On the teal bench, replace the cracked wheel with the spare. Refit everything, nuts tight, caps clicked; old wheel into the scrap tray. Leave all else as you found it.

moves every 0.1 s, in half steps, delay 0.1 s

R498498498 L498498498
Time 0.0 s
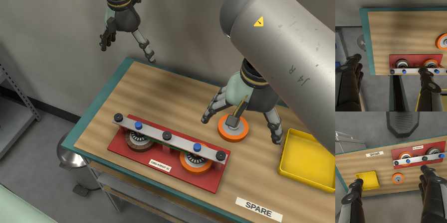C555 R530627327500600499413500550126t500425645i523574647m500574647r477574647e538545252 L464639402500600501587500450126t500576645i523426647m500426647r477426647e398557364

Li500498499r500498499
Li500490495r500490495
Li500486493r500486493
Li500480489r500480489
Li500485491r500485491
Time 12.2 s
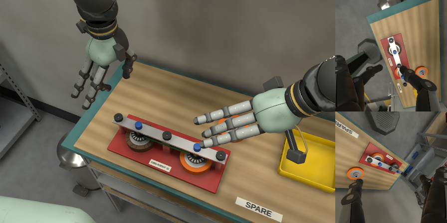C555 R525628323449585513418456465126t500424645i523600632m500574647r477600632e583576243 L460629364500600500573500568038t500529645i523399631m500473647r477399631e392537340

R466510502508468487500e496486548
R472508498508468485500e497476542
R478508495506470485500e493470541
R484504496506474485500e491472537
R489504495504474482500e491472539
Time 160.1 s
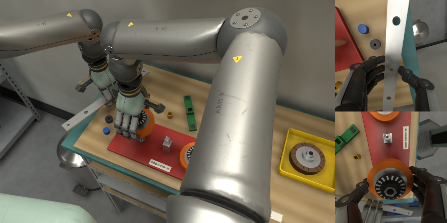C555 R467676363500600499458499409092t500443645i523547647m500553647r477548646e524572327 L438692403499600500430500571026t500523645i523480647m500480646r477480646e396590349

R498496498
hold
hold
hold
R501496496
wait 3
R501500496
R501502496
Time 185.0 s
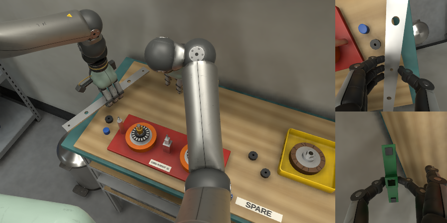C555 R507652396531573561442565451020t500482644i523582644m500519646r477585643e511645298 L438692403500600500429500571026t500523645i523479647m500480646r477480646e396589349

R511512477509496495500e594474488
R506506485508496497500e587460497
R502504486506496499500e576454506
R506506485504498499500e568450505
R508508483502500498500e560452504
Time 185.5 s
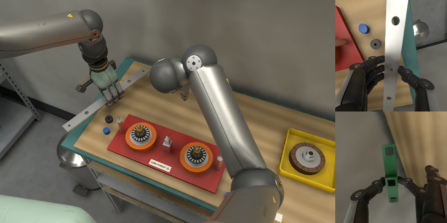C555 R509655392531567568446571455020t500482644i523582644m500519646r477585643e534639294 L438692402499600500429500571026t500523645i523479647m500480646r477480646e396589349

R508504485502500498500e550458500
R506500487502498498500e540464499
R504502488502498498500e536468499
R504502488502500500500e529474498
R501502490e520478499
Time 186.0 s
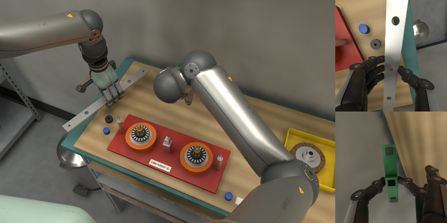C555 R512658389532564570448573456020t500482644i523582644m500519646r477585643e546629294 L438692402499600500429500571026t500523645i523479647m500480646r477480646e396589349

R501500492
R499498494
hold
hold
hold
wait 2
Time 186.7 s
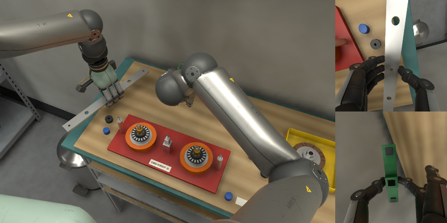C555 R513658388532564570447573456020t500482644i523582644m500519646r477585643e549627293 L438692402499600500429500571026t500523645i523479647m500480646r477480646e396589349

R495494495
hold
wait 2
Rt500519492m500469485
R490496497500498500500
R480494499498496500500e494492517
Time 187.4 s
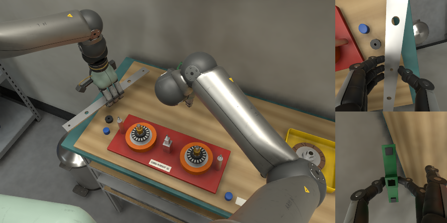C555 R512658388532564570447573456020t500482644i523582644m500519646r477585643e549627293 L438692402499600500429500571026t500523645i523479647m500480646r477480646e396589349

R469492502496492501500e489486527
R461492503494488503500e490478529
R464492501494490503500e496466532
R470494500494492501500e504454533
R476494499494492501500e510448530
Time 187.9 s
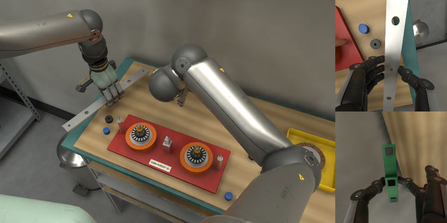C555 R505657389525568569450570450020t500482644i523582644m500519646r477585643e547623299 L438692403500600500429500571026t500523645i523479647m500480646r477480646e396589349

R476494497494494501500e512442532
R468496496492492503500e508434535
R444496493485482506500e495430538
R417498485475472507500e478432546
R411500471467470506500e470436547
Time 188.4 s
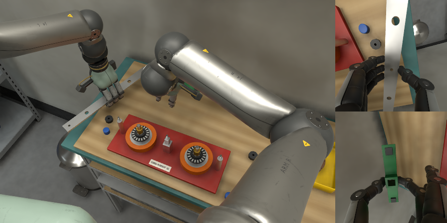C555 R496657389517574565454564439020t500482644i523582644m500519646r477585643e548607308 L438692402499600500429500571026t500523645i523479647m500480646r477480646e396589349

R423506454461472505500e471436541
R449510445459478505500e482432530
R479510441461486505500e496422518
R504506440463492503500e503418508
R522502438466496502500e508420501
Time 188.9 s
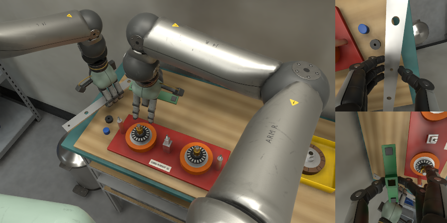C555 R479660377501592539467537413020t500482644i523582644m500519646r477585643e543588317 L438692403500600500429500571026t500523645i523479647m500480646r477480646e396589349

R534498440467500502500e511424491 Le512504498
R540494443471506502500e516432486
R543490447476508501500e516436482
R542486455480510501500e517444480
R537484460482510502500e510456483
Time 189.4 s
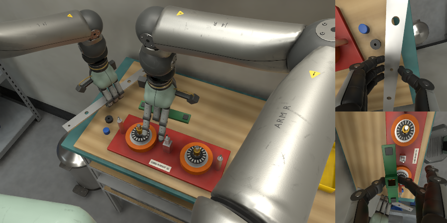C555 R489660361501599512465512407020t500482644i523582644m500519646r477585643e547567314 L438692403499600500429500571026t500523645i523479647m500480646r477480646e396589349

R533486466486508502500e510464483
R523486475490506501500e508474487
R514490484494504501500e501484494
R507494489496502499500
R501496496498502500500
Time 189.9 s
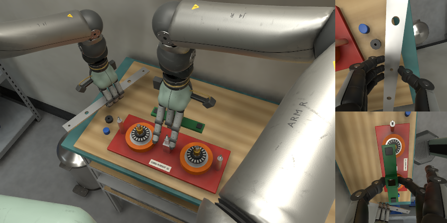C555 R497657353500600501459501409020t500482644i523582644m500519646r477585643e550558309 L438692402499600500429500571026t500523645i523479647m500480646r477480646e396589349

hold
hold
hold
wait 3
R500500498
hold
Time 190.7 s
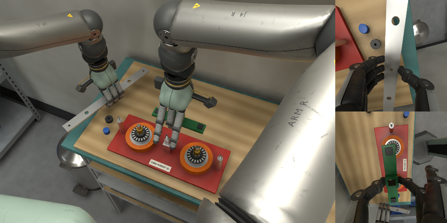C555 R497657353500600500458500409020t500482644i523582644m500519646r477585643e550558309 L438692402500600500429500571026t500523645i523479647m500480646r477480646e396589349

hold
R490512497
R480528497
R470546498
R464556501
